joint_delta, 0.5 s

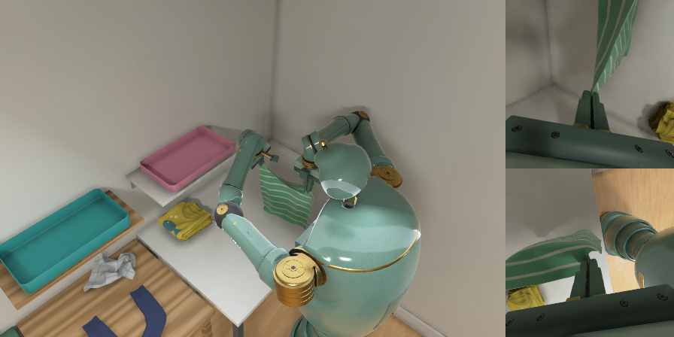R joints 101 49 -75 140 150 -124 -134, 301 -176 1086, -1 -1 -100, -100 -1 1, 3. L joints 88 -7 -66 66 100 -93 -86, 531 -172 1084, 17 -48 -86, 9 88 -47, 2. Torso joints 335. Base. Camera -213 731 2106, 49 -56 -67, -75 -66 1

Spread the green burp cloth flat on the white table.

R440439475493406519529497 L441563499566469535471499 B500500500
